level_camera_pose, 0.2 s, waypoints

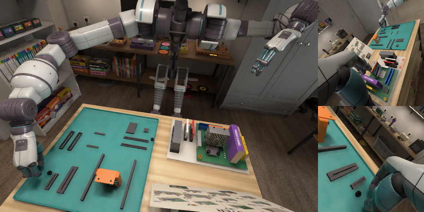R -452 632 283, -8 100 -3, 28 -1 -96, 11, tips 21 36 153, 23 80 155, 8 54 93. L 517 309 656, 0 100 0, 75 0 66, 119, tips 21 12 152, 34 -127 155, 9 -129 155. Base. Camera 694, 4 67 74, 100 -7 0
R387658321492600497528499404011t500500500i500500500m500500500 L629577414500600500575500566119t500500500i500500500m500500500 B500500500

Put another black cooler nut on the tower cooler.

R391663321492600497528499404011i499500500 L629577414499600500575501566119t501500500i500498500m500499500
